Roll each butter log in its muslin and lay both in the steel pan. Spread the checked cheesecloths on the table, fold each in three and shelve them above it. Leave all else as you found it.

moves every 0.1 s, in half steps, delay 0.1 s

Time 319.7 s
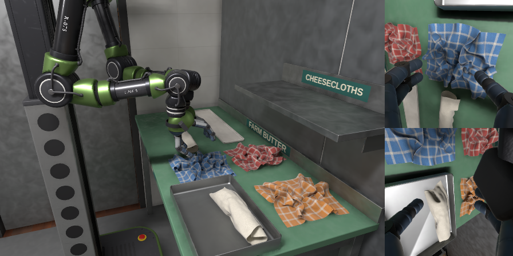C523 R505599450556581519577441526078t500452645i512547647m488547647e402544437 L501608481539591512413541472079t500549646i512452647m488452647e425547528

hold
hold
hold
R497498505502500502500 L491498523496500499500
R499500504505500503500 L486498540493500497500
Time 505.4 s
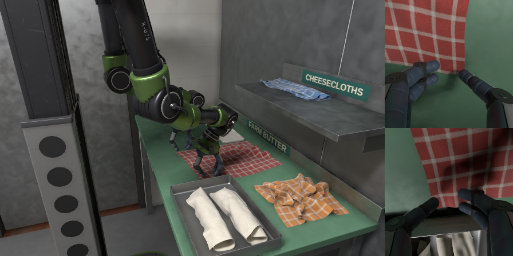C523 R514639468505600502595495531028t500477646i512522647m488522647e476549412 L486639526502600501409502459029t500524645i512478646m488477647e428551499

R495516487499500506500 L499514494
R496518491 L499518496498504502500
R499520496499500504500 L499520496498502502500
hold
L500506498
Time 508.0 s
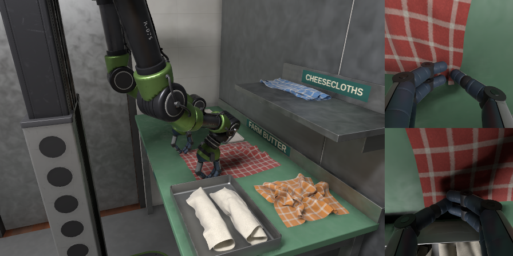C523 R513643466500600501595500531000t500496640i512505643m488506643e479548413 L486643525500600500407500462003t500510643i512489645m488489645e430551501

Rt500494504i500504503m500504503 Lt500487494i500511496m500511496
Rt500500501i500499500m500500501 Lt500489495i500509496m500510496
Rt500506498i500495499m500496499 Lt500490496
Rt500509496i500492497m500493497 Lt500492497i500506498m500508497
Rt500514493i500489495m500489495 Lt500490495i500508497m500510496
Rt500513493i500489495m500489495 Lt500489494i500509496m500511495
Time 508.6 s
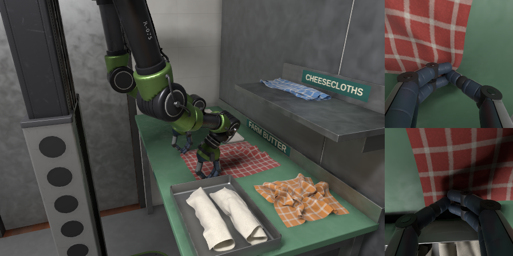C523 R513643466500600501595500531000t500495642i512505645m488505644e479548413 L486643525500600500407500462000t500504641i512496643m488493644e430551501

Ri500489495 Lm500512495
Rt500495504i500502503m500503503
Rt500496504i500501503m500501503
Rt500498503i500500502m500500502 Li500509496
Rt500501502i500497501m500498501
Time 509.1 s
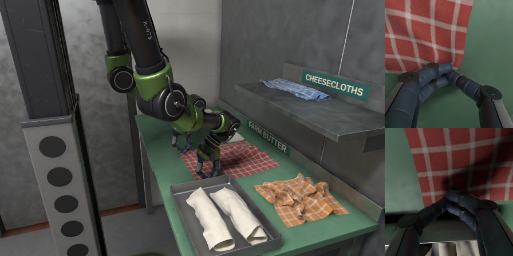C523 R513643466500600501595500531000t500495644i512504646m488504646e479548413 L486643525500600500407500462000t500503641i512496644m488494644e430551501

Rt500502501i500496501m500497501
Rt500503501m500496501
Rt500506497i500495497m500495497
Rt500515492i500488494m500488494
Rt500522487i500482490m500482490
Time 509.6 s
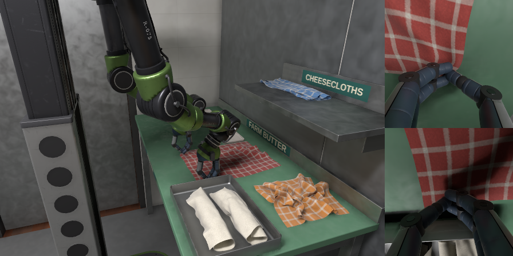C523 R513643466500600501595500531000t500496645i512502647m488503647e479548413 L486643525500600500407500462000t500504641i512497644m488494644e430551501

Rm500483491
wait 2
R491504496 L493500497
R484504493 L487498497
R473504490 L478498495500502500500
R464502486 L472496492
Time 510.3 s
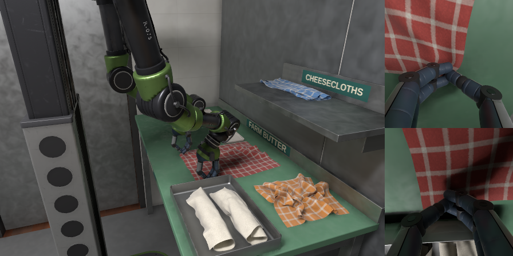C523 R513643466500600501595499531000t500499644i512501646m488501646e478548413 L486643525500600500407500462000t500504641i512497644m488494644e430551500

R457502483 L467496489t500488494
R457502483 L465494489500502500500
R456502485m500484492 L463496490
R456502487 L463496490500504500500m500512495
R456502487 L463498490
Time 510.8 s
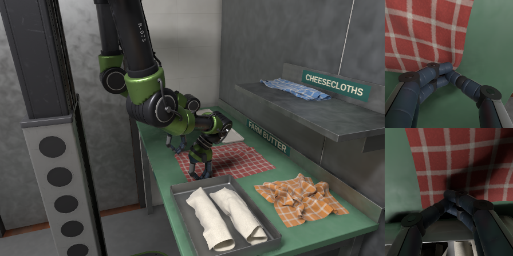C523 R505643463500600501595499531000t500499644i512501646m488501646e472550408 L479642523500600500407500464000t500503641i512497644m488494644e423551498

R457504489 L465498491502504500500i500509496
R456504487 L464500494
R456504487 L464498494
R456504487 L462500494500502500500
R457504489 L462498494
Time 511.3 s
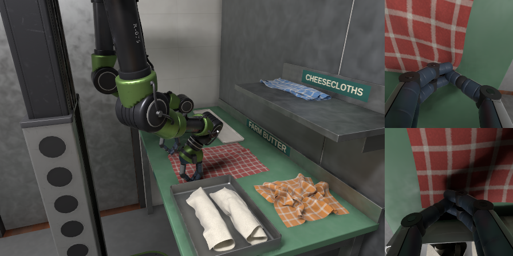C523 R496643461501600501595499531000t500499644i512501646m488501646e467551402 L471642521500600500406500466000t500503641i512497644m488494645e417550494

R455504490 L460500495500504498500t500488494
R455504492 L460500495
R455504492 L460500495502504498500
R455504492 L460500497i500510495m500513494
R461504492 L465500498
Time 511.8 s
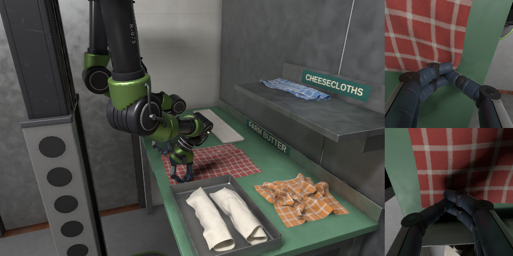C523 R488643460501600501595499531000t500499644i512501646m488501646e464551398 L463642521501600500405501468000t500503642i512497644m488494645e410549490

R468504493 L473500498
L483500498500502500500
R489504496
hold
hold
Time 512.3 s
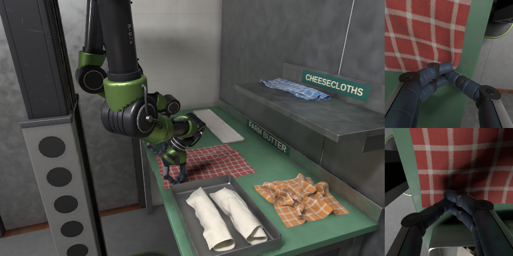C523 R482643459500600501595499531000t500499644i512501646m488501646e462551395 L458642520502600500405502469000t500503642i512497644m488494645e407548488

hold
L498500498
hold
L498502498
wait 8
R498498498500500498500 L498498498i500509496m500512495
R497490497501500496500 L496496499t500495497i500503498m500506497
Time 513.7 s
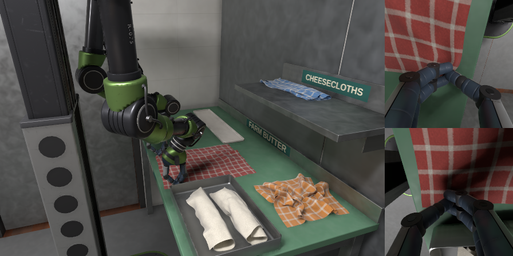C523 R482643459500600501595500531000t500499644i512501646m488501646e462551395 L458643520502600500405502469000t500503642i512497644m488494645e407548488

R498484498501500494500 L495496497t500511503i500489502m500492501
R498482498 L495496497t500519504i500483503m500485502
R498486500501500496500 Lt500520504i500484503m500484502
Lt500512502i500490501m500490501
R500498498t500496501i500503500m500503500 Lt500504500
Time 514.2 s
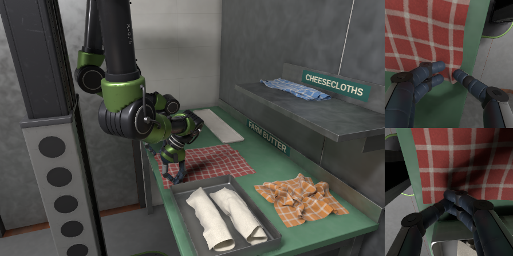C523 R481640459503600501595497531000t500499644i512501646m488501646e461551393 L458642520502600500405502469018t500518645i512484647m488483647e406548487

Rt500495501i500504500m500504500
hold
Rt500499500i500501500m500501500
Rt500501499i500499499m500499499
hold
R500500498
Rt500501500i500499500m500499500
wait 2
